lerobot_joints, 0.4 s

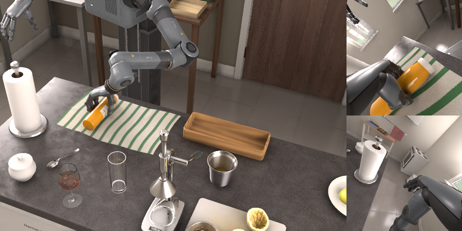R joints 81 50 -48 102 -119 99 -114, 547 -35 255, 0 0 -100, 99 -11 0, 96, tips 17 -13 122, 29 106 123, 6 107 125, -18 107 121. L joints 7 57 1 109 89 -84 -60, 499 336 23, 10 4 -99, -18 98 3, 42, tips 17 -17 123, 26 -75 125, 6 -76 124, -15 -76 121. Torso joints 680. Camera 1460 1380 1149, -63 -45 -63, -61 79 3
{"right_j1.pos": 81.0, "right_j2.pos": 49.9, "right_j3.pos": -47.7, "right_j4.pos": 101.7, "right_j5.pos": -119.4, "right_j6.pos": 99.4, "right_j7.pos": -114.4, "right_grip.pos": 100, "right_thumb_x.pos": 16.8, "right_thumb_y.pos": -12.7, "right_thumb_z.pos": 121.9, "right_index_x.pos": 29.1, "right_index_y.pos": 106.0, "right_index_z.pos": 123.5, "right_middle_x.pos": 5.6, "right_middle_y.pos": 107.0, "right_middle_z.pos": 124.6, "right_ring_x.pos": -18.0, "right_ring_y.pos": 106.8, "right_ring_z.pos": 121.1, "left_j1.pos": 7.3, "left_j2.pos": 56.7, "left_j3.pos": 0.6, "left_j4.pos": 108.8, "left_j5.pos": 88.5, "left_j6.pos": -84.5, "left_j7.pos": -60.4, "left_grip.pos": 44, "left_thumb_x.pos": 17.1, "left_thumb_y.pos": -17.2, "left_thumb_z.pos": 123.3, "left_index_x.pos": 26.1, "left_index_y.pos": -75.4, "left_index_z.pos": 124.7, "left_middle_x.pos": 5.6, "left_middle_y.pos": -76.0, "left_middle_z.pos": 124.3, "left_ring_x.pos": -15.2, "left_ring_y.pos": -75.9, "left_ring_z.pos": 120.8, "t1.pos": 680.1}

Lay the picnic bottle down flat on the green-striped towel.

{"right_j1.pos": 81.0, "right_j2.pos": 49.9, "right_j3.pos": -47.7, "right_j4.pos": 101.7, "right_j5.pos": -119.4, "right_j6.pos": 99.4, "right_j7.pos": -114.4, "right_grip.pos": 100, "right_thumb_x.pos": 16.8, "right_thumb_y.pos": -12.7, "right_thumb_z.pos": 121.9, "right_index_x.pos": 29.1, "right_index_y.pos": 105.9, "right_index_z.pos": 123.5, "right_middle_x.pos": 5.6, "right_middle_y.pos": 107.0, "right_middle_z.pos": 124.6, "right_ring_x.pos": -18.0, "right_ring_y.pos": 106.8, "right_ring_z.pos": 121.1, "left_j1.pos": 7.5, "left_j2.pos": 56.7, "left_j3.pos": 0.5, "left_j4.pos": 108.7, "left_j5.pos": 88.6, "left_j6.pos": -84.6, "left_j7.pos": -60.3, "left_grip.pos": 48, "left_thumb_x.pos": 16.7, "left_thumb_y.pos": -14.6, "left_thumb_z.pos": 123.5, "left_index_x.pos": 26.2, "left_index_y.pos": -77.9, "left_index_z.pos": 124.8, "left_middle_x.pos": 5.6, "left_middle_y.pos": -78.5, "left_middle_z.pos": 124.3, "left_ring_x.pos": -15.2, "left_ring_y.pos": -78.3, "left_ring_z.pos": 120.8, "t1.pos": 680.1}
